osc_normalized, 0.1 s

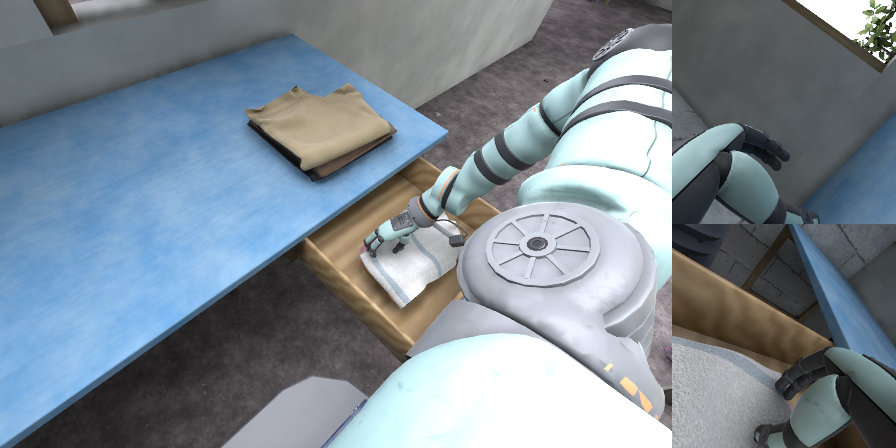R 275 -424 757, 0 0 -100, 56 83 0, 37, tips 12 15 104, 18 65 105, 4 64 105. L 516 284 987, 71 0 -71, -71 0 -71, 54, tips 13 -6 105, 18 -73 105, 3 -73 105. Base. Head -43 49. Camera 114 -55 1356, 38 -45 -81, -68 -73 9

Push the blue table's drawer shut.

[-0.005, -0.001, 0.069, 0.010, -0.009, -0.007, 0.08, 0.000, 0.000, 0.000, 0.000, 0.000, 0.000, -0.007, 0.002, 0.000, 0.000, 0.000, 0.000, 0.000, 0.000, 0.000, -0.34, 0.000, 0.000, 0.000, 0.000, 0.000, 0.000, 0.000, 0.000, 0.000, 0.000, 0.000, 0.000, 0.000, 0.000]
